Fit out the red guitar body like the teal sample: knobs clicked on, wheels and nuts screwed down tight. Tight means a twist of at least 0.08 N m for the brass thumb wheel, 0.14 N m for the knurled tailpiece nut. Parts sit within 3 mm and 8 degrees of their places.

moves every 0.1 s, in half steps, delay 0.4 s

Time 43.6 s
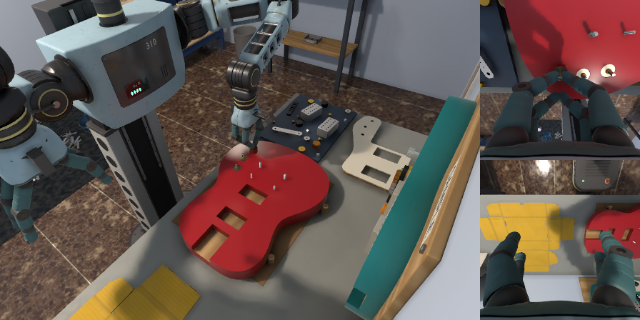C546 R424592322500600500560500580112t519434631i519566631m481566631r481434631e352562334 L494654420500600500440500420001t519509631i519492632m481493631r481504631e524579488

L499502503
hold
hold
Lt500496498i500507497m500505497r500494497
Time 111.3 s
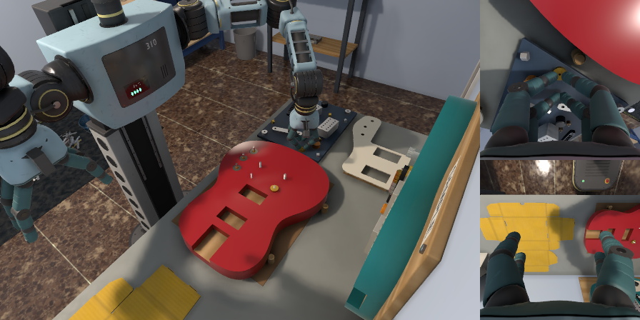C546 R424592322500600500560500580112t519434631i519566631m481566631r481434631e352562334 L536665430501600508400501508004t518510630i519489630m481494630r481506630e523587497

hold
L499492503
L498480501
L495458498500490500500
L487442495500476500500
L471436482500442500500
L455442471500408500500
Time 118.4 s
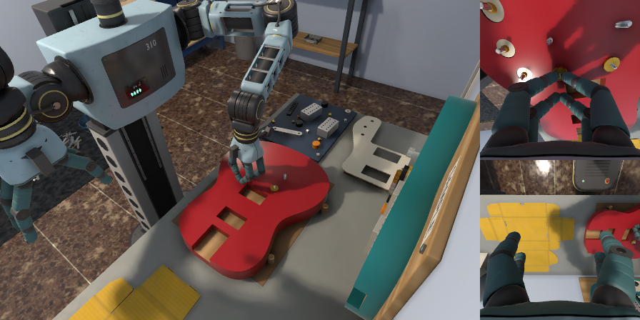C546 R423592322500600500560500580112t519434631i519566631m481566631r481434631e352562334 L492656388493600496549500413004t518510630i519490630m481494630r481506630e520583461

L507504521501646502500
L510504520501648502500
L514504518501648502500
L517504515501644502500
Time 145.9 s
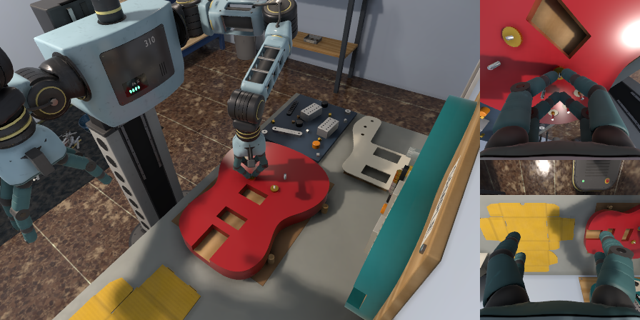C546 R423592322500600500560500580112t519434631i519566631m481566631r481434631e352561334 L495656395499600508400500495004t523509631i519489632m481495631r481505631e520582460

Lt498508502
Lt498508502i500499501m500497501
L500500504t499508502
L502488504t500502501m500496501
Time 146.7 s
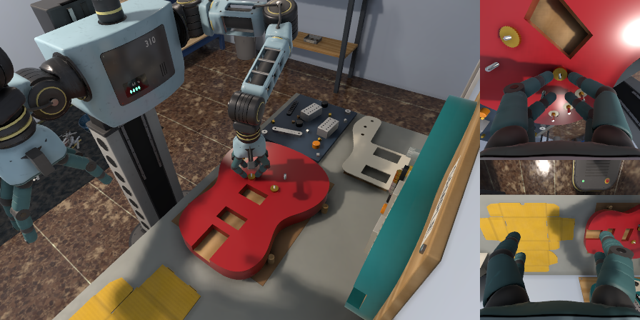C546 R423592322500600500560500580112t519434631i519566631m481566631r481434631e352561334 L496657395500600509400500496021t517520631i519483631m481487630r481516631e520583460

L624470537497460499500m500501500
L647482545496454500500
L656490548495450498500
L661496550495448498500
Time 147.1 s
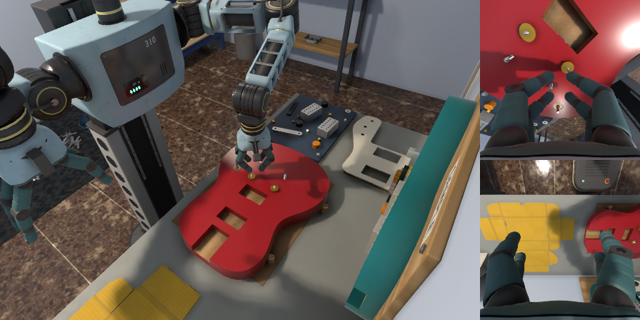C546 R423592322500600500560500580112t519434631i519566631m481566631r481434631e352561334 L502651397499600508401500489016t518516631i519484631m481482632r481516631e522580465

L663502549497446497500
L663506549497446497500
L663512547496448495500
L663518547495448493500
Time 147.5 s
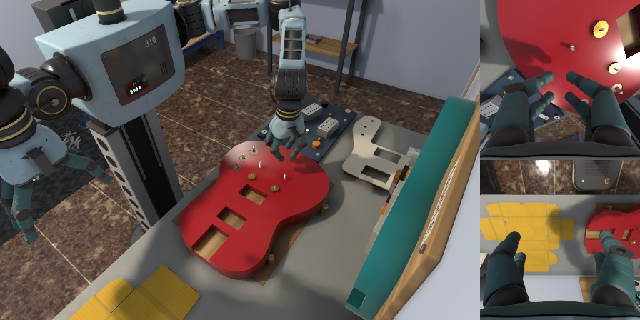C546 R424592322500600500560500580112t519434631i519566631m481566631r481434631e352561334 L526648404498600505407500463016t518516631i519484631m481483632r481516631e524580476

L655526544497450493500
L641532541498454494500
L613536533498464494500
L579538523498474494500
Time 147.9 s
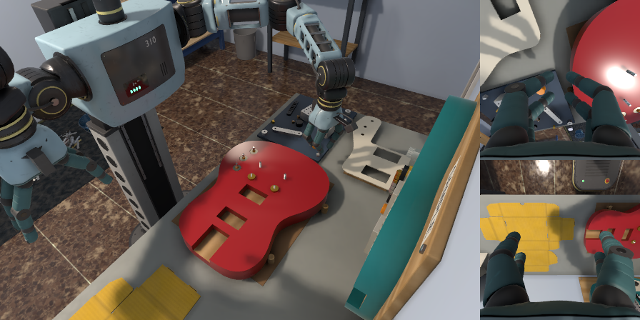C546 R424592322500600500560500580112t519434631i519566631m481566631r481434631e352562334 L552650411497600502421499438016t518516631i519484631m481483632r481516631e524583479

L547532513
L522520506
L508510503501498497500
hold
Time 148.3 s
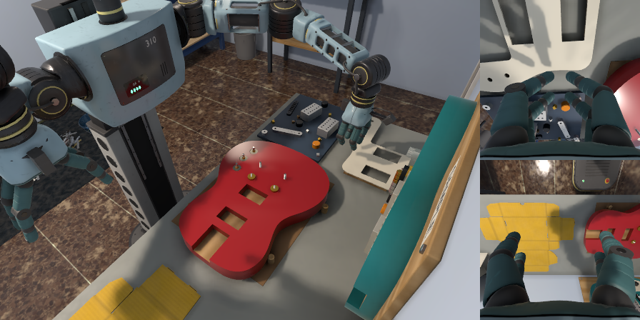C546 R424592322500600500560500580112t519434631i519566631m481566631r481434631e352562334 L572655416498600500437499422016t518516631i519484631m481483632r481516631e524587474

hold
hold
B501500500
B508500500
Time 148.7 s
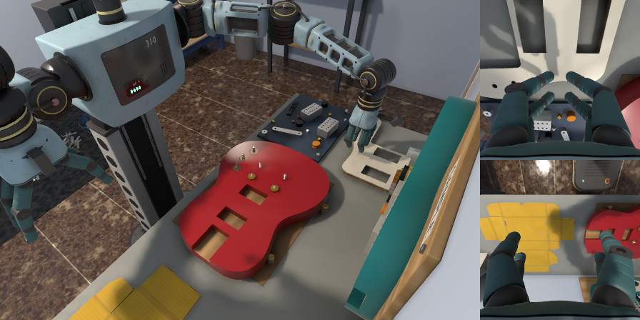C546 R424592322500600500560500580112t519434631i519566631m481566631r481434631e352562334 L575658417500600500439500420016t518516631i519484631m481483632r481516631e523589472

B521500500
B533500500
B539500500
B537500500
B527500500
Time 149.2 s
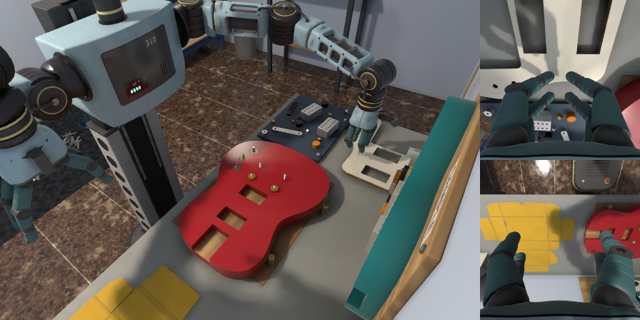C546 R424592321500600500560500580112t519434631i519566631m481566631r481434631e355561332 L576657416500600500440501420016t518516631i519484631m481483632r481516631e526589469

B513500500
hold
hold
hold
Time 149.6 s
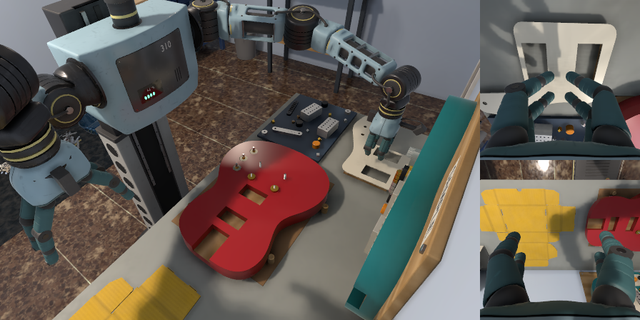C546 R437593312500600500560500580112t519434631i519566631m481566631r481434631e364561325 L588659407500600501439501420016t518516631i519484631m481483632r481516631e535589462

hold
hold
hold
hold
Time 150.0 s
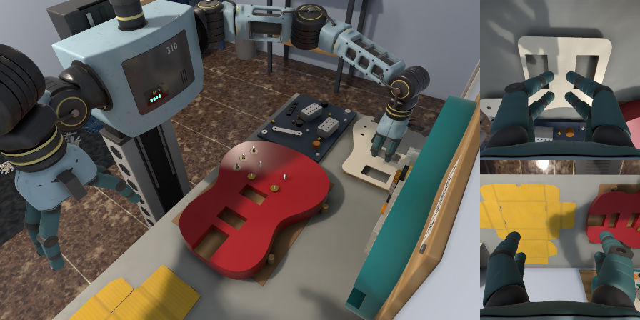C546 R437592312500600500560500580112t519434631i519566631m481566631r481434631e366562323 L589657406501600500440501420016t518516631i519484631m481483632r481516631e538589461

hold
hold
hold
hold
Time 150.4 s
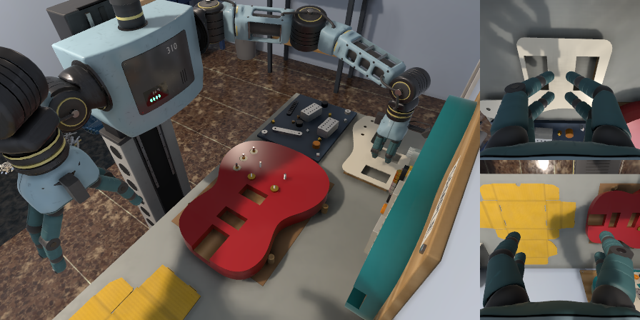C546 R439593310500600500560500580112t519434631i519566631m481566631r481434631e367561323 L590658405500600501439501420016t518516631i519484631m481483632r481516631e538589460

hold
hold
hold
hold
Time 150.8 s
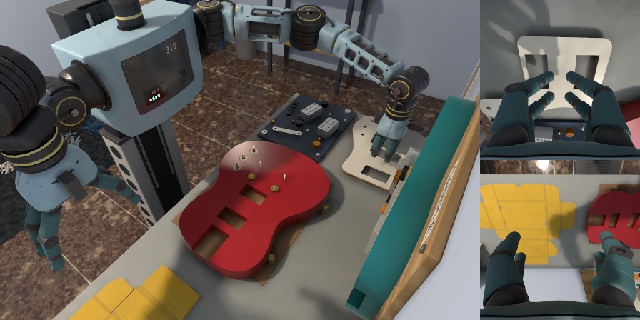C546 R439592311500600500560500580112t519434631i519566631m481566631r481434631e367561323 L590658406500600501439501420016t518516631i519484631m481483632r481516631e538589460

hold
hold
hold
hold
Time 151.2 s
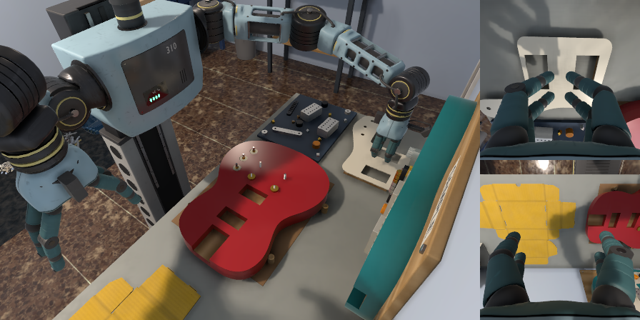C546 R439592311500600500560500580112t519434631i519566631m481566631r481434631e367562323 L590658406500600501439501420016t518516631i519484631m481483632r481516631e538589460

Lt500511500i500489500m500489500r500512500
Lt500518500i500482500m500482500r500518500
Lr500516500
Lm500491499
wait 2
L498504501
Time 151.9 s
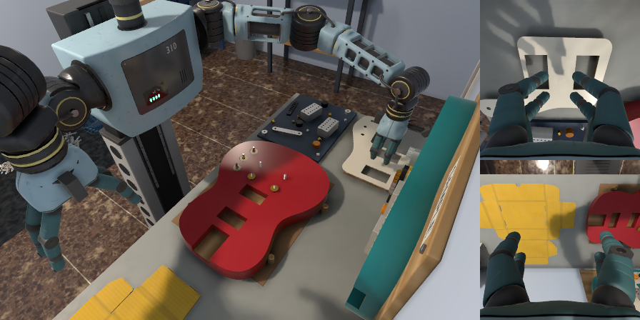C546 R439592311500600500560500580112t519434631i519566631m481566631r481434631e367562323 L590658406500600501439501420045t518531632i519470632m481470632r481530631e538589460

L498512501
L497522499
L498532496
L498536496
L499534498
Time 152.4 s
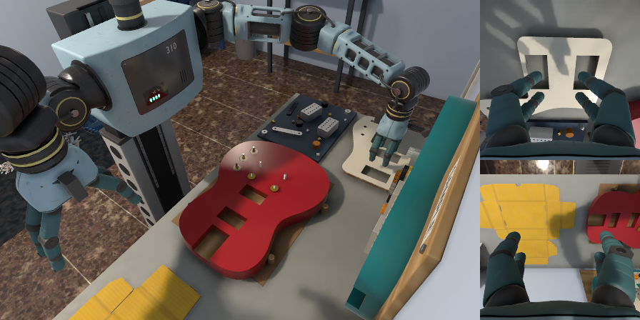C546 R439592311500600500560500580112t519434631i519566631m481566631r481434631e367562323 L590658406500600501439501420052t518534631i519466631m481466631r481533631e538589460

L498526501
hold
hold
hold
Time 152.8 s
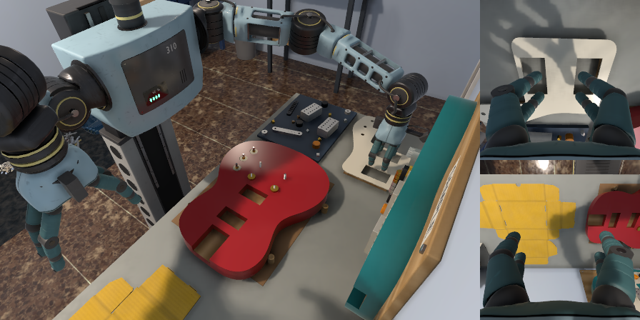C546 R439592311500600500560500580112t519434631i519566631m481566631r481434631e367562323 L590663405500600501439501420052t518534631i519466631m481466631r481534631e537592458

hold
L499500503498500501500t500495500i500505500m500505500r500495500
hold
Lt500495500i500505500m500505500r500495500
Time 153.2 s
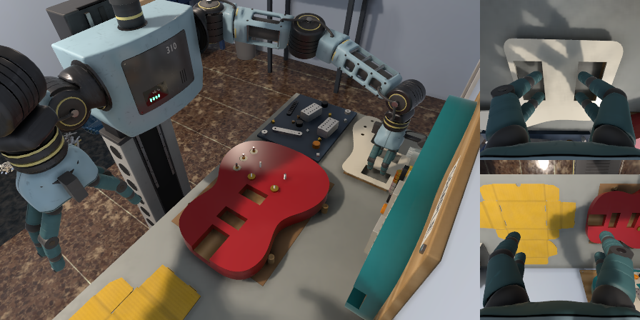C546 R439592311500600500560500580112t519434631i519566631m481566631r481434631e367562323 L590666405500600501439501420052t518534631i519466631m481466631r481534631e537593457

Lt500499500i500501500m500501500r500495500
Lt500496499i500506499m500505499r500495499
Lt500494498i500510498m500509498r500492498
L497494503
L497486503t500494499i500509498m500508499r500492498
L496474502t500495500i500508499m500507499r500492499
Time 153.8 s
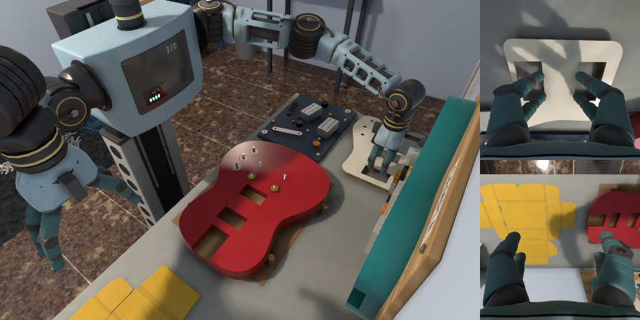C546 R438592311500600500560500580112t519434631i519566631m481566631r481434631e367562323 L590666405500600500439500420045t518530631i519469631m481470631r481529631e537593457

L493456499t500495500i500508499m500508499r500491499
L475444493t500494499i500510498m500508498r500491498
L446442484t500493498i500511497m500506498r500493498
L419446473t500492498i500512496m500505498r500495498
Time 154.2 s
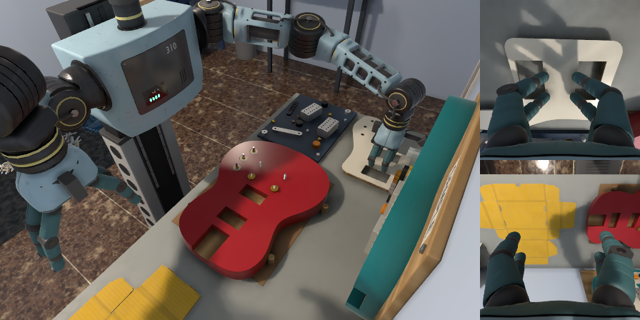C546 R439592311500600500560500580112t519434631i519566631m481566631r481434631e367562323 L590665405500600500440500420032t518524630i519476630m481476630r481524630e537593458

L399456466
L390464464
L384470461m500501500
L381476458
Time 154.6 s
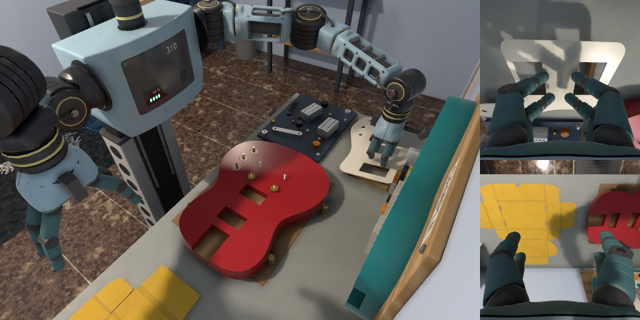C546 R439592311500600500560500580112t519434631i519566631m481566631r481434631e367562323 L586657403500600500439500420032t518524631i519476631m481485628r481514628e538588461

L381480458
L379484459t500493499i500510498m500506499r500494499
L384486460t500500502i500497504m500497504r500503504e497486477
L414490471t500500502i500496504m500497504
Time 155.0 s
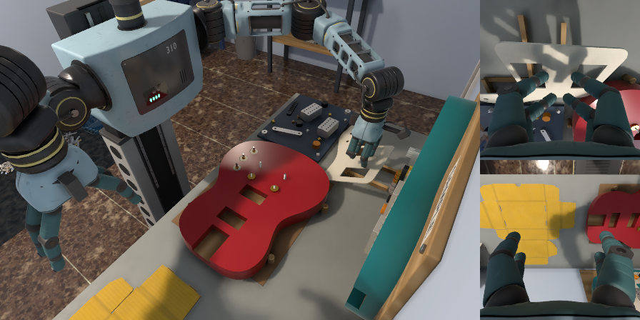C546 R439592311500600500560500580112t519434631i519566631m481566631r481434631e367561323 L566651396501600500439500420018t518518629i519484628m481487627r481512627e539583467

L450494484t500500502i500498503m500498503r500502503
Lt500497501i500502501m500502501r500498501
Lt500496501i500504501m500504501r500496501
Lt500495500i500504500m500504500r500496500
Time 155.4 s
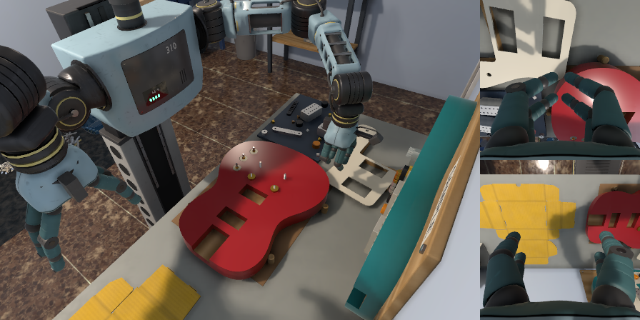C546 R439592311500600500560500580112t519434631i519566631m481566631r481434631e367561323 L550649390500600500439500420011t518515630i519488629m481488629r481512629e539582466

Lt500495500i500505500m500505500r500495500
Lt500499500i500499500m500499500r500501500e500512500
L506494504t500515500i500485500m500484500r500516500
L515486505500502500500t500525500i500475500m500475500r500525500
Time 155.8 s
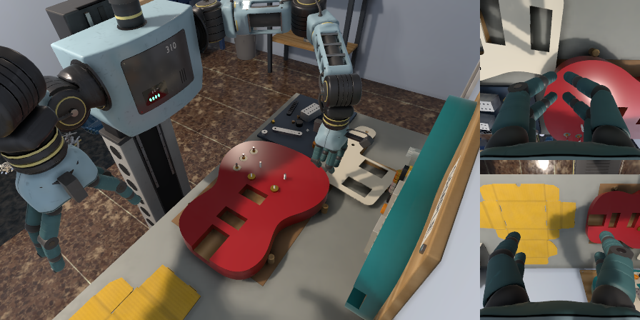C546 R439592311500600500560500580112t519434631i519566631m481566631r481434631e367561323 L546648389500600500440500420006t518511631i519489631m481489631r481511631e539581464

L538486508500506500500
L566492512500510500500
L596510517499512498500
L617526521499516498500
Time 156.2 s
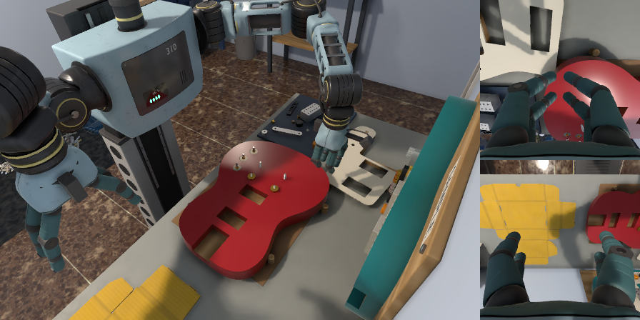C546 R438592311500600500560500580112t519434631i519566631m481566631r481434631e367562323 L547648389500600500439500420018t518518632i519483631m481483631r481517631e539582464

L618544523499516498500
L604556520499514498500
L575558514499510498500
L546552511
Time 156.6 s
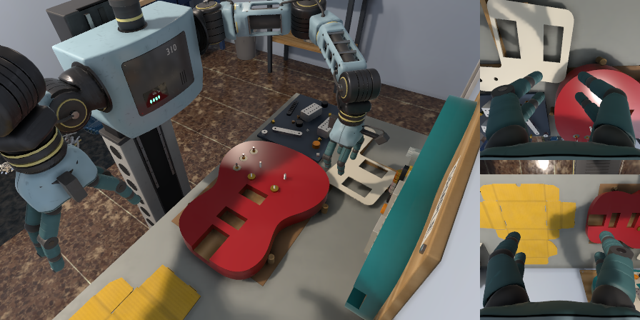C546 R438592311500600500560500580112t519434631i519566631m481566631r481434631e367562323 L557648390499600500435500424051t518534631i519466631m481467631r481533631e539582464

L522538506
L508522503499502498500
hold
hold
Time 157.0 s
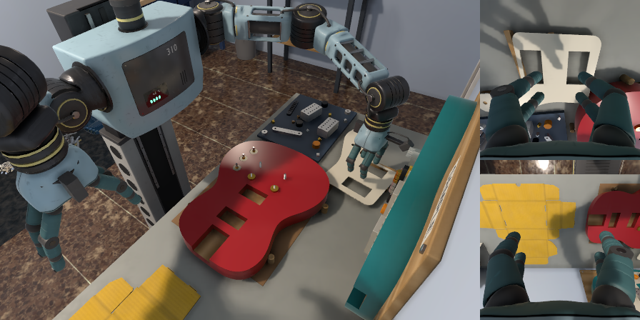C546 R439592311500600500560500580112t519434631i519566631m481566631r481434631e367562323 L574657393499600500430499429052t518534631i519466631m481466631r481534631e538588459

hold
L499498503
hold
hold
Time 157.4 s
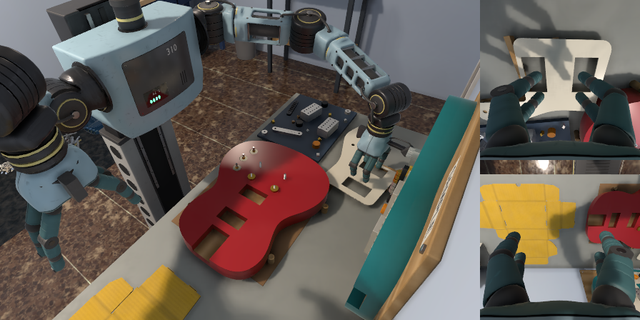C546 R439592311500600500560500580112t519434631i519566631m481566631r481434631e367562323 L575660393500600500429500429052t518534631i519466631m481466631r481534631e538590459

hold
L499510503
L499522503
L499534503502500499500
L499534503
L499526503
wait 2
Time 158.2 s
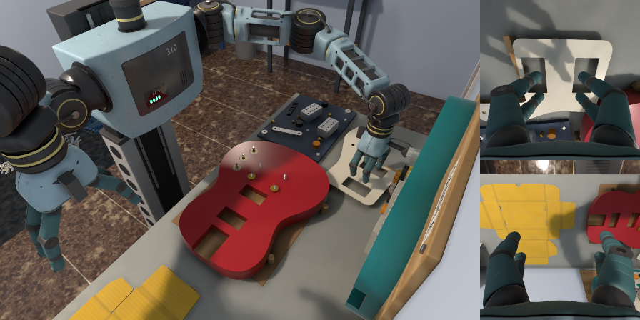C546 R439592311500600500560500580112t519434631i519566631m481566631r481434631e367562323 L575661393500600500429500429052t518534631i519466631m481466631r481534631e538590458

hold
hold
Lt500495500i500505500m500505500r500495500
hold
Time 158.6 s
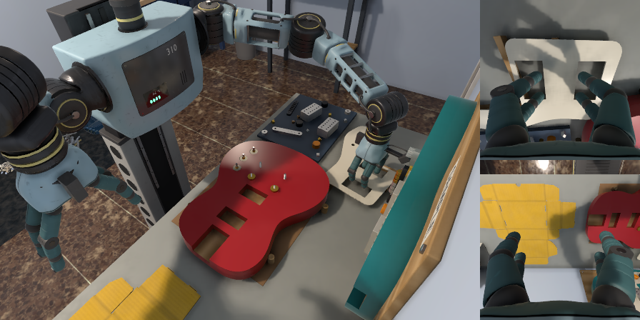C546 R439592311500600500560500580112t519434631i519566631m481566631r481434631e367562323 L575666393500600501429501429052t518534631i519466631m481466631r481534631e537592457

Lt500495500i500505500m500505500r500495500
Lt500495500i500505500m500505500r500495500
Lt500495500i500505500m500505500r500495500
Lt500500499i500505500m500505500r500495500
Lt500502500i500505500m500505500r500495500
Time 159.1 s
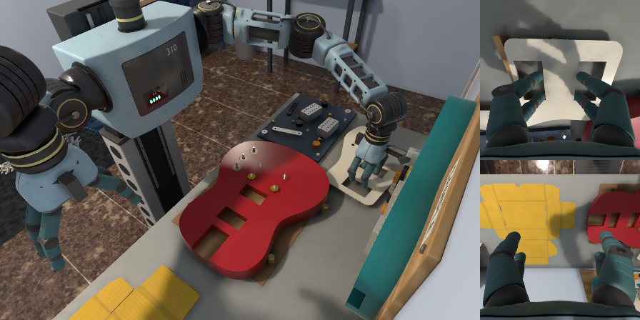C546 R439592311500600500560500580112t519434631i519566631m481566631r481434631e367562323 L575666393500600501429501429046t518530631i519469631m481469631r481531631e537593457

Lt500502500i500505500m500505500r500495500
Li500505500m500505500r500495500
Li500505500m500501500r500499500
Lt500497500i500505499m500505499r500495499
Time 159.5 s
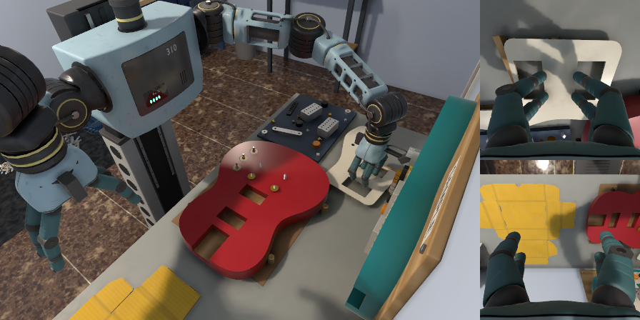C546 R438592311500600500560500580112t519434631i519566631m481566631r481434631e367562323 L575665393500600501429501429037t518527631i519474631m481475631r481525631e537592457

Lt500493499i500510497m500510497r500489497
Lt500490498i500515495m500516495r500483495
Li500515495
Lt500493498
hold
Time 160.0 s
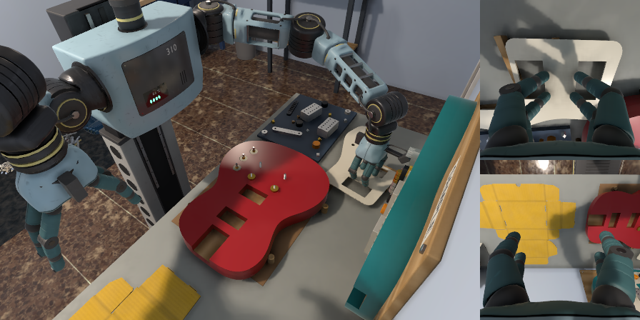C546 R438592311500600500560500580112t519434631i519566631m481566631r481434631e367562323 L575665393500600501429501429032t518526631i519477631m481477631r481524632e537592457

hold
L499494503
L499486503
L501476502
L502464504
L502456504
L503450503
L503454503
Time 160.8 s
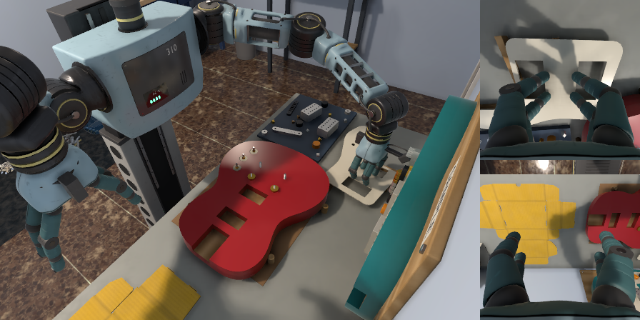C546 R439592311500600500560500580112t519434631i519566631m481566631r481434631e367562323 L575665393500600501429500429031t518525631i519477631m481477631r481524632e537592457

L501462502
L501474502
hold
hold
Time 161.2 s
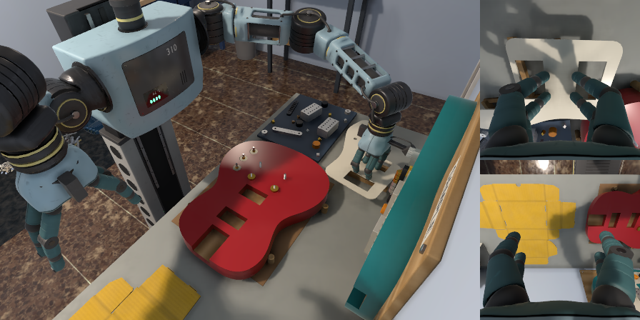C546 R439592311500600500560500580112t519434631i519566631m481566631r481434631e367562323 L576658393500600500429500429031t518525631i519477631m481477631r481524632e538590458

hold
hold
hold
hold
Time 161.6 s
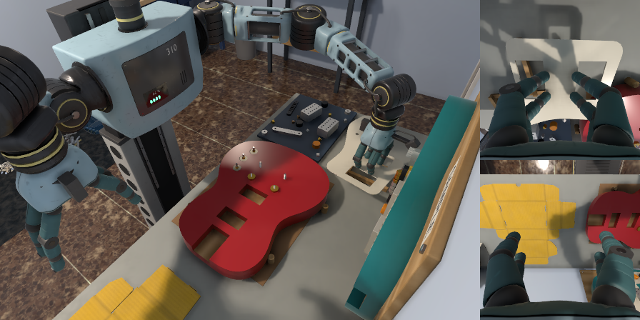C546 R439592311500600500560500580112t519434631i519566631m481566631r481434631e367562323 L576654393500600500429500429031t518525631i519477631m481477631r481524632e538587459

hold
L494490502
L489480500
L474472496
L455470491500498500500
L432472483500496500500
L415474477e500480506
L402478473500496500500e500480500
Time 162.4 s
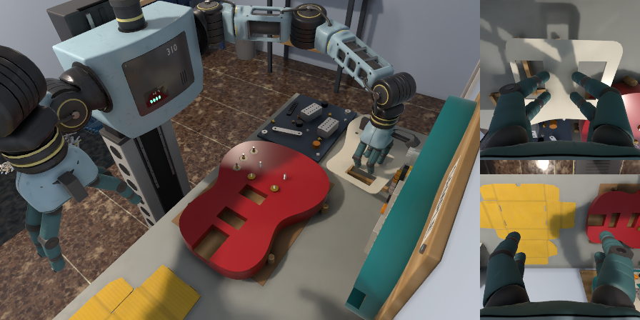C546 R439592311500600500560500580112t519434631i519566631m481566631r481434631e367562323 L575653393500600500429500429031t518525631i519477631m481477631r481524632e538587459

L396482474500496500500e499484498
L395486472501496502500e497486493
L393488473501496502500
L395492472501496502500
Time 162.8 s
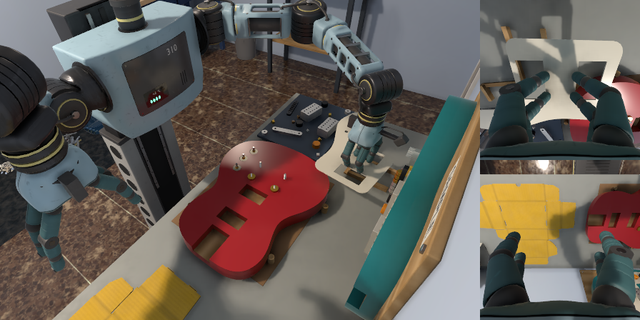C546 R439592311500600500560500580112t519434631i519566631m481566631r481434631e367562323 L563648389501600500431501428031t518525631i519477631m481477631r481524632e538583461

L393492473501494502500
L393494473
L393496473498496501500
L395498472498496501500
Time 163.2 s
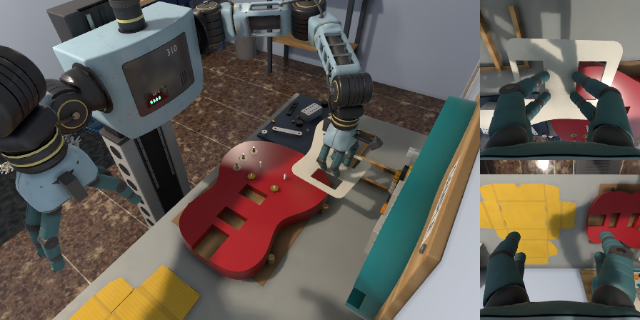C546 R439592311500600500560500580112t519434631i519566631m481566631r481434631e367562323 L547646384501600500432501426031t518525631i519477631m481477631r481524632e538581460

L395500472500496500500
L395500472501494502500
L393502471
L394504470499494503500
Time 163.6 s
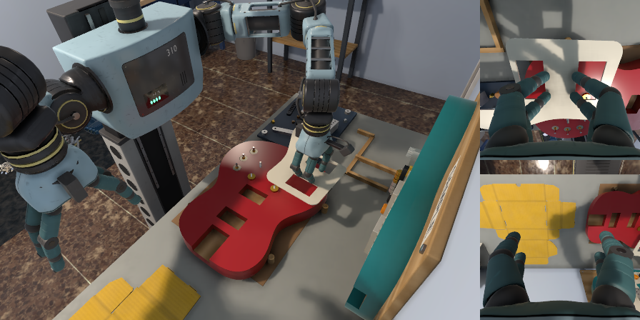C546 R438592311500600500560500580112t519434631i519566631m481566631r481434631e367562323 L532646380501600500434501425031t518525631i519477631m481477631r481524632e537581457

L395506472
L396508474500496500500
L399510475500496500500
L408514477500496500500
